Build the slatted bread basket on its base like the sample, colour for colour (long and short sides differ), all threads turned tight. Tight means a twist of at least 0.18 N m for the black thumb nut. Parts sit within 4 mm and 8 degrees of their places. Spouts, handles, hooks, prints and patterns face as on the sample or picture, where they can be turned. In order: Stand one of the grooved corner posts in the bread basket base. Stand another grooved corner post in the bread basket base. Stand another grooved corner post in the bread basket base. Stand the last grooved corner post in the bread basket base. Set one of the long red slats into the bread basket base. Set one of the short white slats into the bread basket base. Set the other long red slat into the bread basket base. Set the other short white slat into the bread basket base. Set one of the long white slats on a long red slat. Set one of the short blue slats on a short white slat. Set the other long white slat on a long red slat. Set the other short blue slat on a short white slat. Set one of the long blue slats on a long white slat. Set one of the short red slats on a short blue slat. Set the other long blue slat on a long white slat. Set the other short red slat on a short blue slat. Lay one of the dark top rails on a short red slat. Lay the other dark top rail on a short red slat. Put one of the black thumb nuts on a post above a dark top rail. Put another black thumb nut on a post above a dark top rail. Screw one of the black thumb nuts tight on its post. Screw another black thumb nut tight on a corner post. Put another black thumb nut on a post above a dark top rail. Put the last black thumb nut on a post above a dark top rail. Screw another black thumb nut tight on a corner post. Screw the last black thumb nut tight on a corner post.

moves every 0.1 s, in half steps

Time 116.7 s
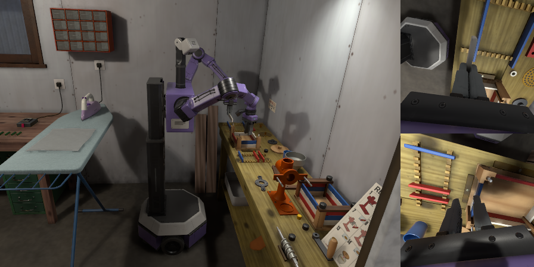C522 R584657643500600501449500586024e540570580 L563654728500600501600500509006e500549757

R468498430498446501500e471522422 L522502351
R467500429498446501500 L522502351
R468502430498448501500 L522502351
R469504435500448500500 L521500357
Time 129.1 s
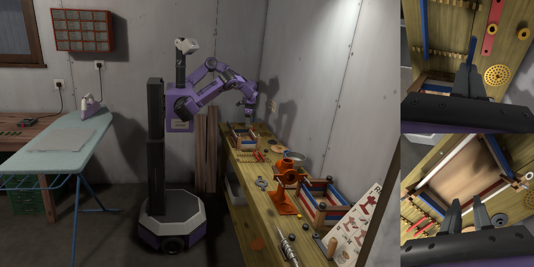C522 R591656676501600500541499591024e542566617 L600653737500600500600500508006e524565753

R531500369500554503500 L505500353
R529500369500554500500e488478429 L506500351
R531500369500554500500 L506500351500498500500
R531500369500552500500 L506502354
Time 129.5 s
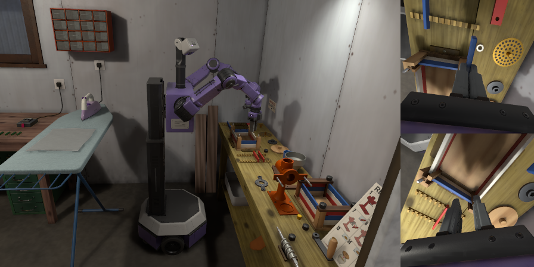C522 R596656656500600500566499575024e540562606 L601653714500600501600500508006e529564740

R531500369500552500500 L505500360
R530502373500552500500 L504502380
R526508379498554501500e490498451 L502500402
R525520390498554501500e498504460 L502500433
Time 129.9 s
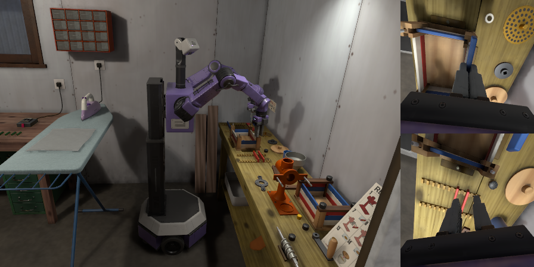C522 R600657635500600501585499553024e537561597 L601653694500600501600500509006e532567728

R521538407498554501500e505512472 L500500463
R516556426500552500500e514518488
R513574447499550498500e521526500
R509576467499544498500
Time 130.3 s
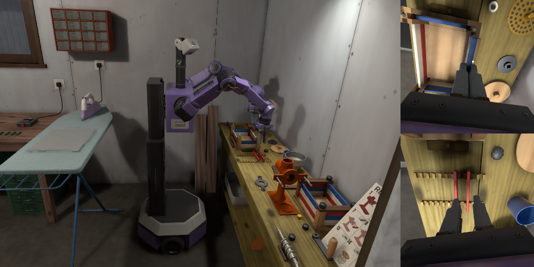C522 R603664622500600501596500526024e539563594 L601654689500600501600500509006e532568725

R504572483499536498500
R502554493500526500500
hold
hold
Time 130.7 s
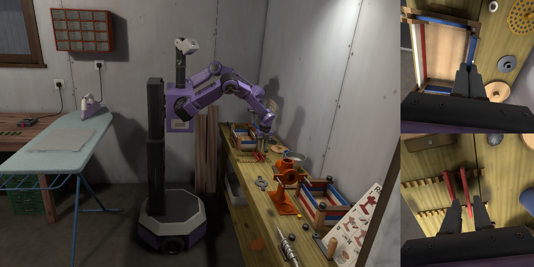C522 R604674620500600500600500510024e542567596 L601654689500600500600500509006e532568725

hold
hold
R500518500 L500518500
R500538500 L500534500
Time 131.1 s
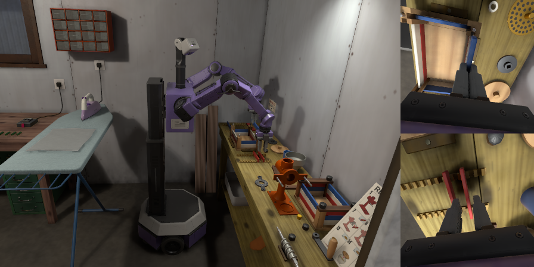C522 R604675620500600500600500509024e543567596 L601654689500600500600500509006e532568725

R500552500 L500548500
R500554500 L501548502499502498500
R500542500 L500542500
R500528500 L500534500
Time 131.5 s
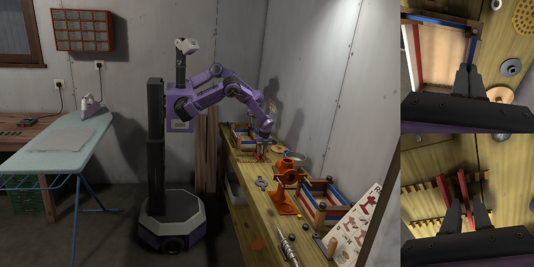C522 R604683620500600500600500509024e546572597 L602662689500600500600500508006e534570725

R500514500499500498500 L498522501500500500500
hold
hold
R500500500500500500476
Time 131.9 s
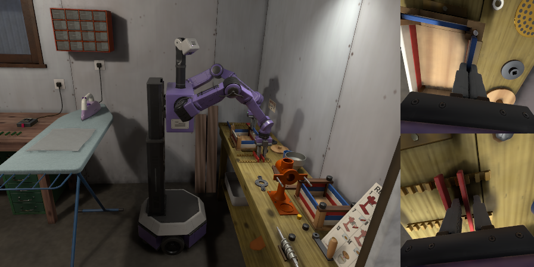C522 R604685620500600500600500509024e546573598 L601664689500600500600500508006e535572724

hold
hold
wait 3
L500510500
L500520500
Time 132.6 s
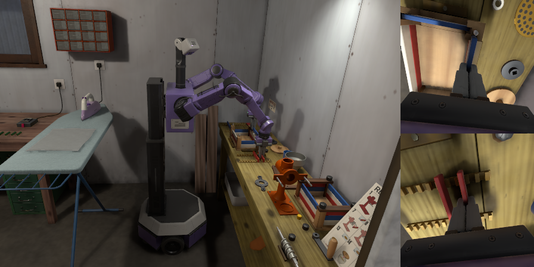C522 R604685620500600500600500509006e546573598 L601664689500600500600500508006e535572724

L500530500
L500530500
L499522498
hold
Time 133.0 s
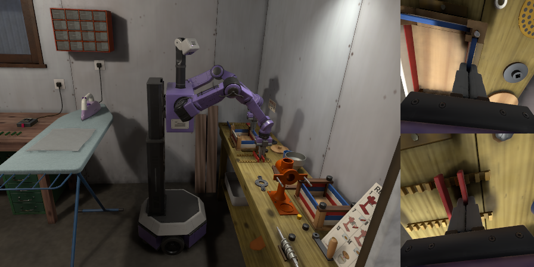C522 R604685620500600500600500509006e546573598 L601669689500600500600500508006e536574724

hold
hold
R500480500 L500502500500500500518
R500460500 L500498500
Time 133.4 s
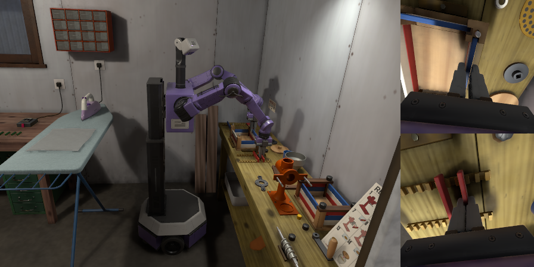C522 R604684620500600500600500509006e546572598 L601669689500600500600500508024e536574724

R500432500500494500500e476466484 L501480502
R498418501500488500500e469460479 L498458504
R498416501500476500500e470464473 L490436519
R499424498500464500500 L477426541e468450543
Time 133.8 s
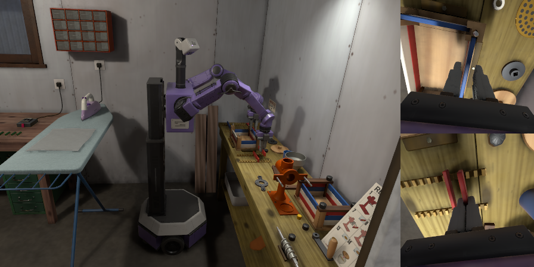C522 R604673620500600500599500514006e542567595 L601664690500600500600500508024e535571725

R500434500500456500500 L462440573
R498438501500452500500 L448460600
R497444505498450501500 L438482619
R495448509500450500500 L433494626
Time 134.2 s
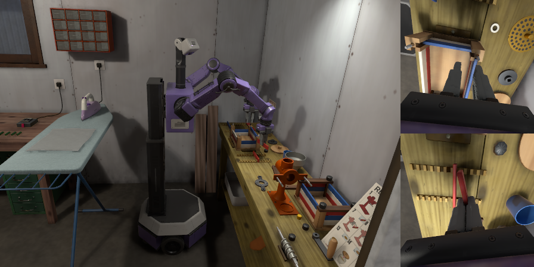C522 R604663620500600500592499538006e538564591 L595656703501600500600499508024e527562736

R493458514500452500500 L430500629
R491464521500452500500 L430500629
R488472526500454500500 L430500629
R483476533500452500500e497498490 L432500630
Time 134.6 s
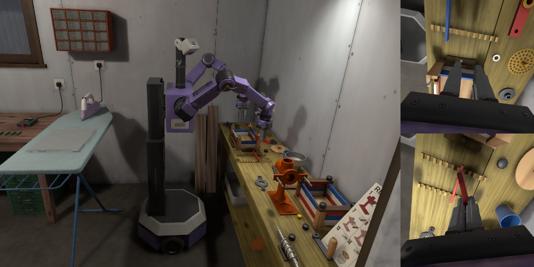C522 R603657622500600500581500559006e536562589 L585656721501600500600499509024e517556750

R481484539500452500500e499500493 L430502632
R478488545500450500500e502502496 L432506630501498502500
R477494550500450500500 L433520626
R474498553500450500500 L437538618
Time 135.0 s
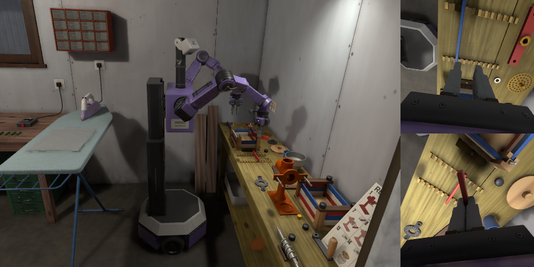C522 R600654629500600500560500580006e536562588 L573657744501600499600499509024e506554762

R474500553500450500500 L449566598
R474500556500452500500 L462588570
R475500555500452500500 L478590542
R475502555500452500500 L488576520
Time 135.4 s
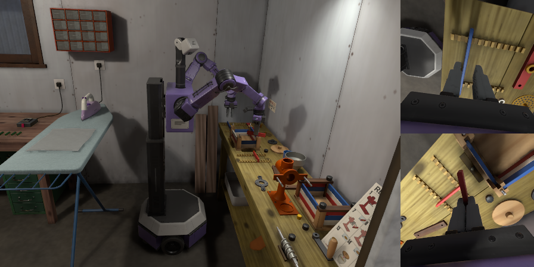C522 R595654638501600500536500593006e537562590 L567668757500600500600500509024e504558769

R474502553501450502500e511510509 L494548508e521520509
R472500554501450502500e512510508
R473498552500452500500e512510508
R476498549500456500500
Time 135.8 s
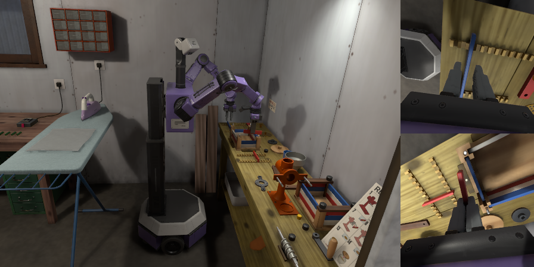C522 R591654647500600500510500600006e539563592 L566674758500600500600500509024e507561770

R481500539500464500500
R484500531500472500500
hold
R495500509
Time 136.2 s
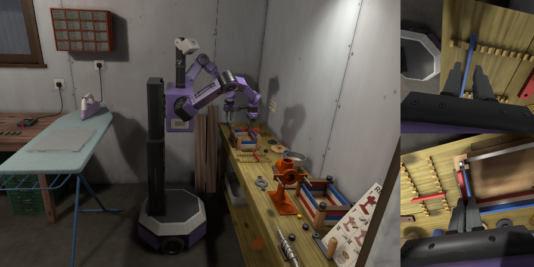C522 R589654652500600500492500600006e540564594 L566674758500600500600500509024e507561770

R498500504500496500500
hold
hold
hold
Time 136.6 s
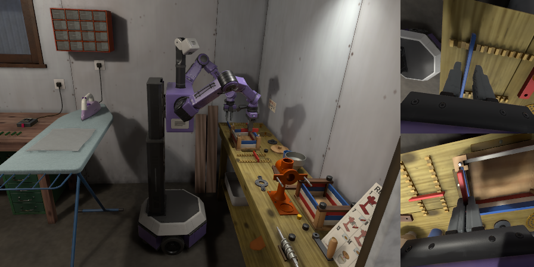C522 R588654653500600500491500600006e540564594 L566674758500600500600500509024e507561770

R500516497 L503518500
R500534497 L503538500
R500548497 L503552500
R502550499500498500500 L503554500
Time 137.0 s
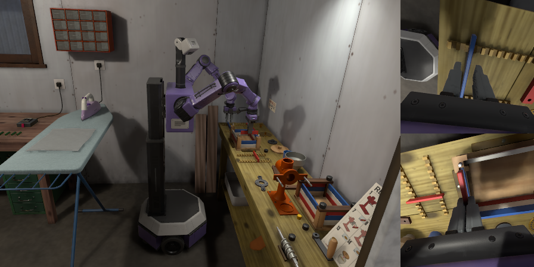C522 R589659652500600500491500600006e541565595 L566680758500600500600500509024e510563770

R500542500 L501542502
R500532500 L500528500
R499520498
R500512500
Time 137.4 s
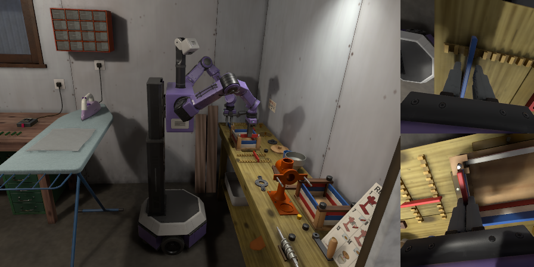C522 R589664652500600500490500599006e543567596 L566684758500600500600500509024e513565770

hold
L500500500500500500476
hold
hold
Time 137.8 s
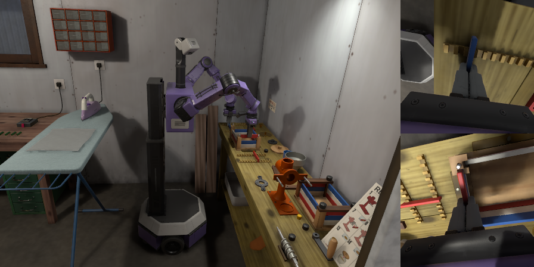C522 R589665652500600500490500599006e543568596 L566685758500600500600500509006e514565770

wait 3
R499510498e505510496
R499520498
R499528498
R500528500
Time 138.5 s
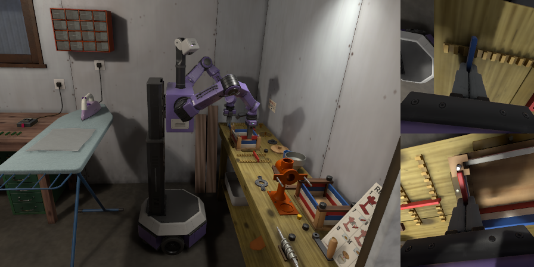C522 R589668652500600500490500599006e544569596 L566684758500600500600500509006e513566770

R500522500
hold
hold
hold
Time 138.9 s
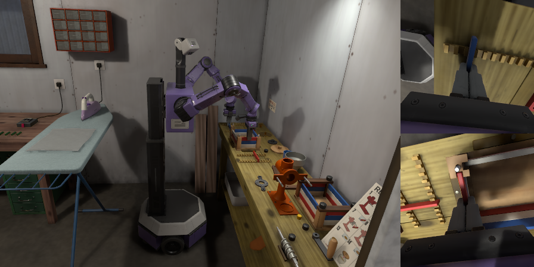C522 R589670652500600500490500599006e545570596 L566684758500600500600500509006e513566770

R500502500500500500518 L500480500
R500498500 L500458500
R500480500 L500424500
R500456497500502500500 L499396498
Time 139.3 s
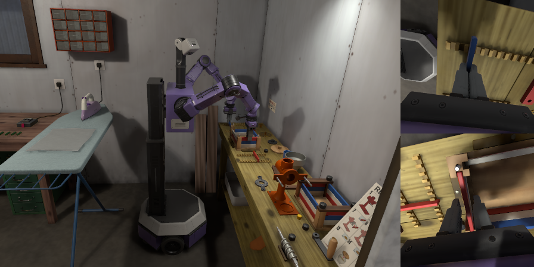C522 R589669652500600500490500599024e544570596 L567677758500600500600500509006e510563770

R501438489500508500500 L501374494
R502432480500518500500 L499368483
R504444471500530500500e475472476 L500388453
R507458465500542500500 L503418419
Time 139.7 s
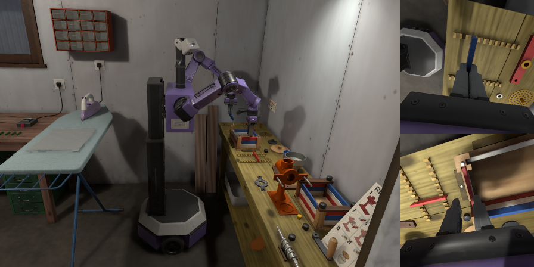C522 R589659649500600500500500600024e541565594 L566658754501600500600499509006e500555768

R511476457500548500500 L506452388e509472451
R511486451500552500500 L507478369
R513494444500552500500 L506492357
R512496443500554500500 L503498354
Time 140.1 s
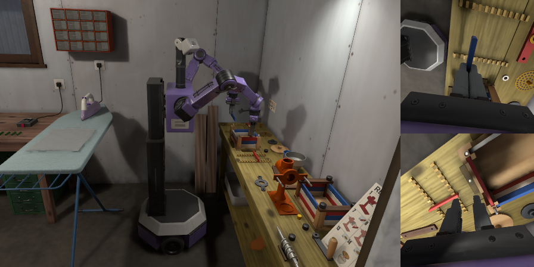C522 R591657642500600500528500596024e537562591 L568654734500600501600500509006e503551759

R514498439500554500500 L505500353
R513500437500554500500 L505502353497500500500
R512502440500552500500e489494481 L506500351
R512506443500552500500 L505500353
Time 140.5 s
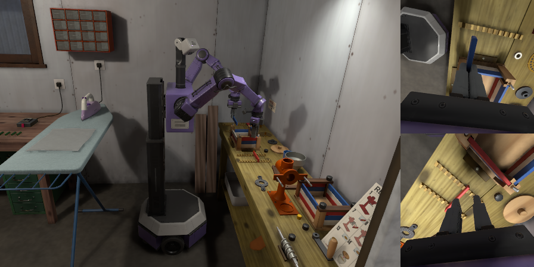C522 R593656633500600500552500586024e535560589 L568654714500600501600500509006e509549746

R512512449500552500500 L506500357
R510516453500554500500 L505500366
R509520458500554500500 L506500388
R509524464500552500500 L505500415
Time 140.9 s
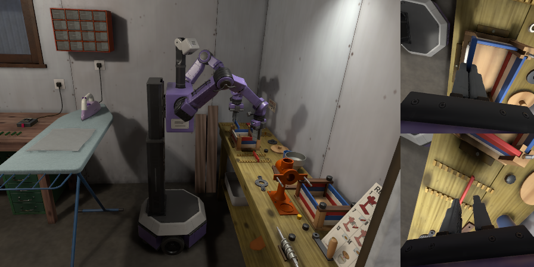C522 R595659625500600500576500564024e534560587 L569654691500600500600500509006e514550733

R507530468500552500500 L502500449
R507536474500552500500e509506511
R503540479500554500500e513508515 L501500492
R503544485500554500500e515510518
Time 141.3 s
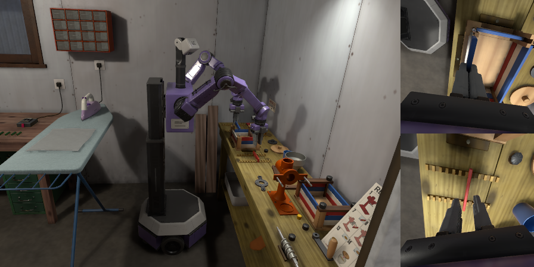C522 R596665620500600500592500540024e535560589 L569654686500600500600500509006e515550729

R503548487500552500500e518510524
R501550492500548500500e519512526
R501544494500540500500e518512524
R500534497500530500500e513510518
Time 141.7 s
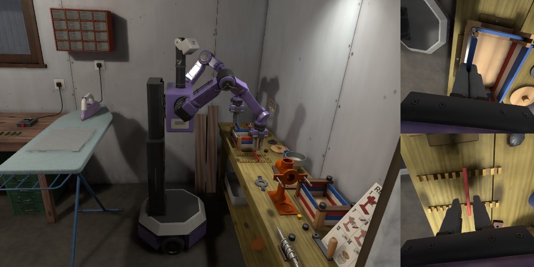C522 R596672619500600501599500515024e538562593 L569654686500600500600500509006e515550729

R500522500499518498500e507508512
Re505504506
R500504500500504500500
hold
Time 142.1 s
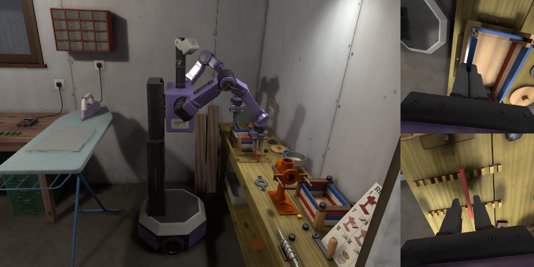C522 R596674619500600500600500509024e539563594 L569654686500600500600500509006e515550729

hold
hold
R498518501 L498512501
R498536501 L498526501
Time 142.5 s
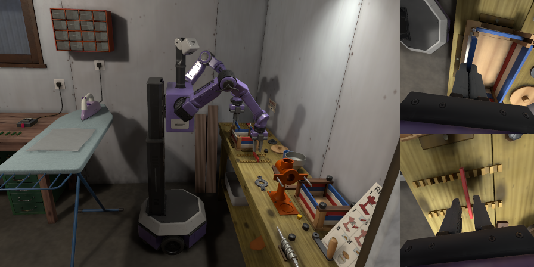C522 R596675619500600500600500509024e539563594 L569655686500600500600500509006e515550729

R500552500 L498538501
R502554499 L500542500
R500544500 L500538500
R500528500499500498476 L500532500
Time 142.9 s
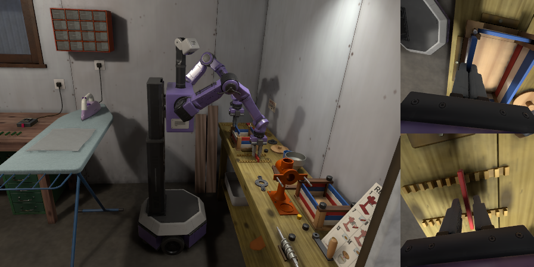C522 R596683619500600500600500509024e543567596 L569661686500600500600500509006e518552727

L500526500
L498522501
R500502500500500500500
L500508500
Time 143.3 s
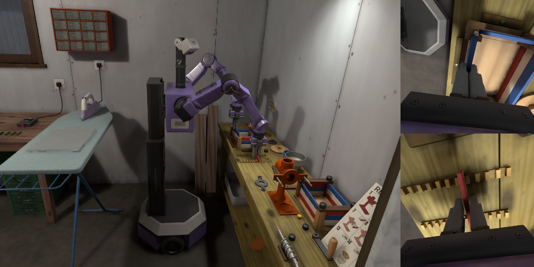C522 R596685619500600500600500509007e543568597 L569664686500600500600500509006e520554726

hold
hold
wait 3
L500510500
L499520498
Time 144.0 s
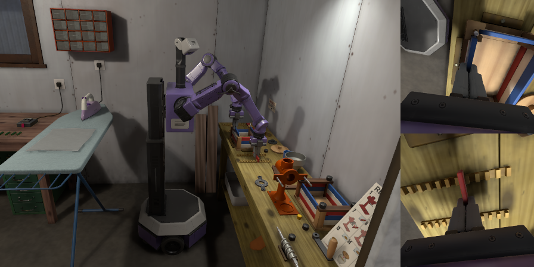C522 R596685619500600500600500509006e543568597 L569665686500600500600500509006e520554726

L500530500
L500530500
hold
L500510500
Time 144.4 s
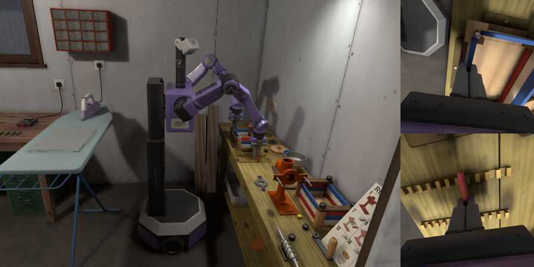C522 R596685619500600500600500509006e543568597 L569669686500600500600500509006e522556725

hold
hold
hold
hold
R500482500 L500502500500500500518
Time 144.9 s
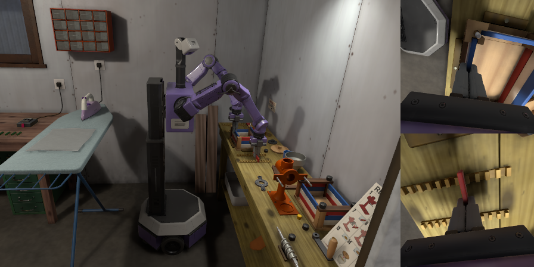C522 R596685619500600500600500509006e543568597 L569669686500600500600500509006e522556724

R500460500 L500498500
R500426500500496500500 L498482501
R498404501500488500500e458456475 L498460504
R498390501500476500500e453456466 L496432517500494500500
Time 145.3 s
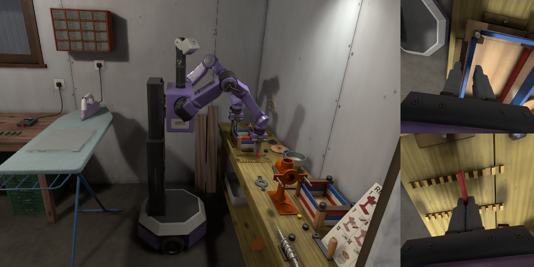C522 R596676619500600500599500511006e539563595 L569668686500600500600500509024e521555725

R497388503500464500500 L495414535500490500500
R497400513500456500500 L491418567500482500500
R496416527500454500500 L488436598500476500500
R493440550498452501500 L485460622500472500500
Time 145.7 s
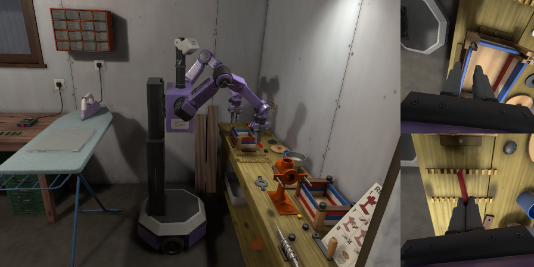C522 R595660620501600500595499532006e533557590 L568655695500600500599500517024e513549733

R491458570498452501500 L482478635500470500500
R488478591498452501500e509502526 L482490640501472502500
R485490604501452502500 L482496643501472502500
R483496611501450502500 L482498643501472502500
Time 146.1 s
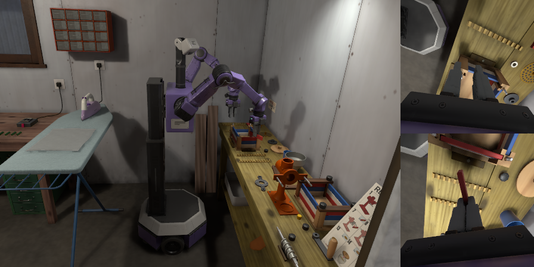C522 R594654633500600499583500555006e533557594 L565652716500600500595500532024e505546744

R483500613503450500500 L482498643501472502500
R481500615502450499500 L482498643501472502500
R481500615502450499500e522518552 L480498642501472502500
R483500616500450500500e524522553 L482496638502474499500
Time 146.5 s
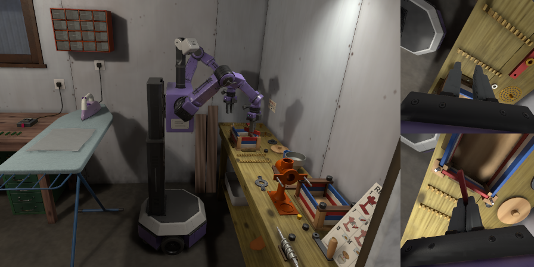C522 R591654651500600500565500576006e536559602 L563652738500600499589500546024e497546754

R483500616500450500500 L484496628502476499500
R484500615500452500500 L486498605503480500500
R483500613502452499500 L490498581501484502500
R483500613503452500500 L493500550501490502500
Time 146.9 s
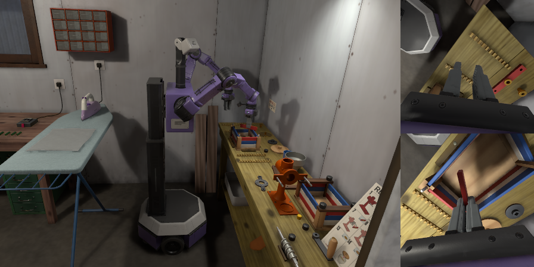C522 R589654669500600499543501591006e540563612 L560651756500600499583500556024e492547760

R483500613501450502500e517536564 L498498525
R483500613501450502500e517542567 Le498502507
R483500613500450500500e514546569
R483500611502452499500
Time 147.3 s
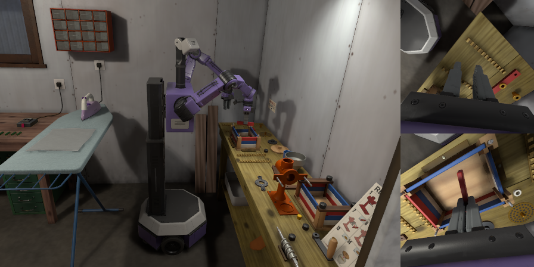C522 R586654687499600500516500599006e542569623 L560651759500600500581500558024e492548762

R484500602502456499500
R487500584502464499500
R490500563500472500500
R494500539
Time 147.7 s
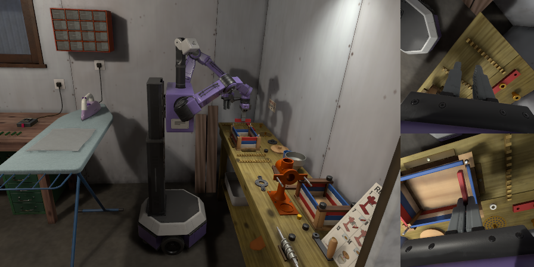C522 R584654702500600500495500600006e543575633 L560651760500600500581500558024e492548762

hold
hold
R500500500502498499500
hold
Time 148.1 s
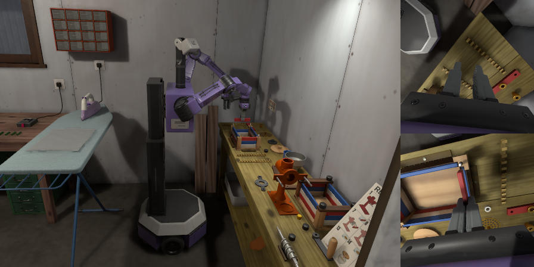C522 R584654704500600500491500600006e542577635 L560651759500600500581500558024e492548762

hold
hold
R500516500
R500534500
